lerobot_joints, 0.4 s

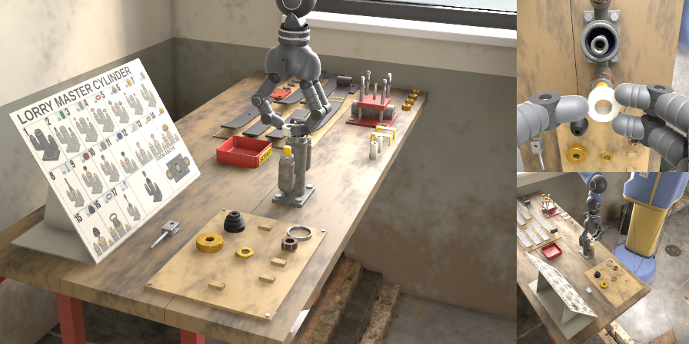R joints 115 28 -117 107 -70 16 12, 741 -115 171, 1 -1 -100, -90 43 -1, 21, tips 0 -24 158, 15 19 160, -15 19 160. Torso joints 685. Base. Camera 775 1106 629, 2 -91 -41, -100 -3 2
{"j1.pos": 114.9, "j2.pos": 28.2, "j3.pos": -117.4, "j4.pos": 107.2, "j5.pos": -69.8, "j6.pos": 15.7, "j7.pos": 12.0, "grip.pos": 14, "thumb_x.pos": 0.0, "thumb_y.pos": -24.1, "thumb_z.pos": 158.4, "index_x.pos": 15.2, "index_y.pos": 19.4, "index_z.pos": 160.3, "middle_x.pos": -15.2, "middle_y.pos": 19.4, "middle_z.pos": 160.0, "t1.pos": 684.6, "forward.pos": 0.0, "left.pos": 0.0, "turn_left.pos": 0.0}

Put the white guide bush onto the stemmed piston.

{"j1.pos": 117.2, "j2.pos": 31.6, "j3.pos": -118.4, "j4.pos": 109.3, "j5.pos": -70.7, "j6.pos": 16.9, "j7.pos": 6.3, "grip.pos": 4, "thumb_x.pos": 0.0, "thumb_y.pos": -20.7, "thumb_z.pos": 156.8, "index_x.pos": 15.2, "index_y.pos": 17.1, "index_z.pos": 159.1, "middle_x.pos": -15.2, "middle_y.pos": 17.6, "middle_z.pos": 159.0, "t1.pos": 684.4, "forward.pos": 0.0, "left.pos": -0.1, "turn_left.pos": 0.0}
